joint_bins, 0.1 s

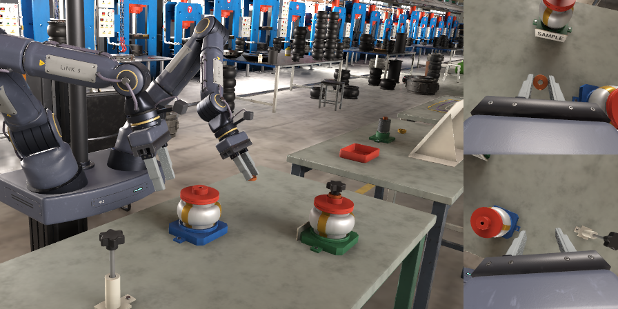R joints 34 32 58 92 -48 63 8, 531 -189 204, 29 15 -95, 45 -90 -1, 60. L joints 20 27 36 122 -101 40 -85, 507 190 119, 63 8 -77, 12 -99 -1, 31. Torso joints 519. Base. Camera 1200 -877 554, -56 78 -29, 80 60 6

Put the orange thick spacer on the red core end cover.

128 134 124 109 129 146 110 139 121 129 134 126 138 126 113 43 128 128 128 128
